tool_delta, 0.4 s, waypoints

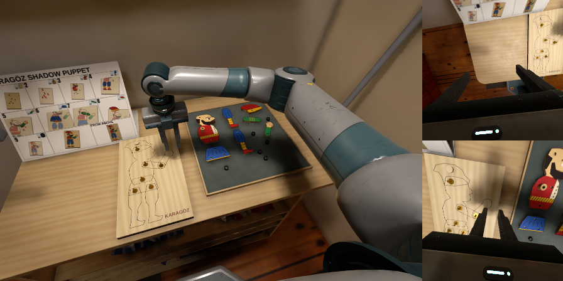R -136 530 441, 0 100 0, 96 0 27, 30. L -522 306 265, 0 100 0, 96 0 28, 128. Base. Head -16 49. Camera 602, 0 75 66, 100 0 0

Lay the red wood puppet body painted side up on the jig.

R581620508500501501500 L500500500 B500500500
